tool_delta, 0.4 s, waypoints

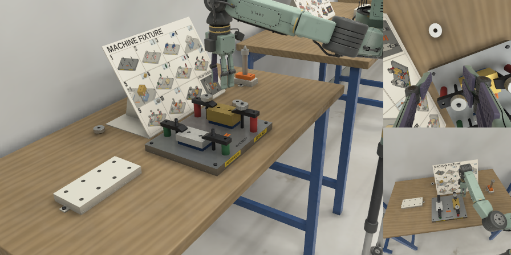R 65 455 1213, -1 100 -1, 53 0 -85, 55. Base. Camera 581, -3 45 89, 100 6 0

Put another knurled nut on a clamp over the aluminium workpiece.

R564478537500501440500 B500500500
